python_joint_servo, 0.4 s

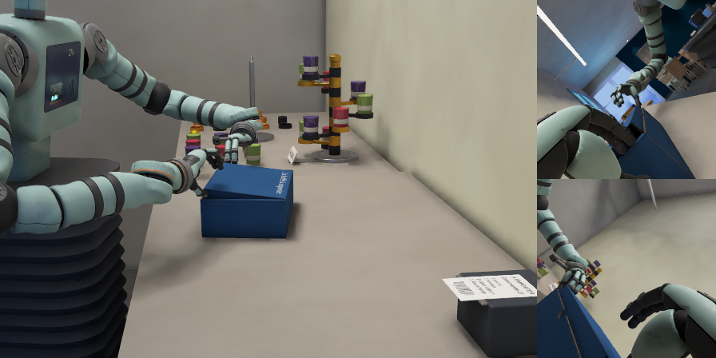R joints 21 51 -38 118 -66 17 104, 418 -64 116, 32 69 -65, 28 58 76, 52, tips 13 6 104, 18 71 106, 3 70 105. L joints 28 58 -31 93 156 -73 -70, 426 186 76, 1 -60 -80, 1 80 -60, 36, tips 13 -15 105, 18 -63 105, 3 -64 105. Torso joints 227. Base. Camera 669 -1426 464, -9 96 -25, 100 9 -2
right.servo_j([0.372, 0.895, -0.655, 2.064, -1.143, 0.291, 1.820])
right.gripper.move(0.052)
right.move_thumb(0.013, 0.006, 0.104)
right.move_index(0.018, 0.071, 0.106)
right.move_middle(0.003, 0.070, 0.105)
left.servo_j([0.485, 1.010, -0.541, 1.627, 2.714, -1.279, -1.215])
left.gripper.move(0.036)
left.move_thumb(0.013, -0.015, 0.105)
left.move_index(0.018, -0.063, 0.105)
left.move_middle(0.003, -0.064, 0.105)
torso.move(0.227)
base.move(0.000, 0.000, 0.000)

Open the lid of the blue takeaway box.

right.servo_j([0.412, 0.928, -0.677, 2.086, -1.141, 0.253, 1.878])
right.gripper.move(0.038)
right.move_thumb(0.013, 0.010, 0.104)
left.servo_j([0.490, 1.007, -0.554, 1.622, 2.698, -1.277, -1.210])
left.gripper.move(0.022)
left.move_index(0.018, -0.064, 0.106)
left.move_middle(0.004, -0.054, 0.104)
